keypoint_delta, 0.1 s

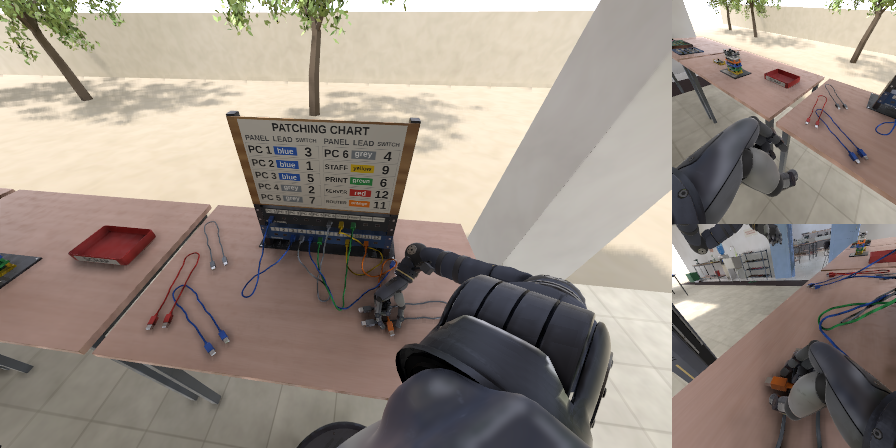R 160 660 295, 7 72 -69, -100 1 -9, 18, tips 16 24 125, 15 70 125, 6 43 74, -10 41 66, -21 39 60. L -510 481 4, 43 77 48, 75 0 -67, 17, tips 15 -24 124, 15 -69 126, 6 -44 74, -10 -41 66, -21 -39 60. Base. Head -40 42. Camera 1473, 0 67 74, 100 0 0

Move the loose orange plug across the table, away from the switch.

R500500500493501499507500501t499506500i499496500m500500500r500500499l500500500 L500500500504500497497500503t500500500i500500500m500500500r500500499l500500500
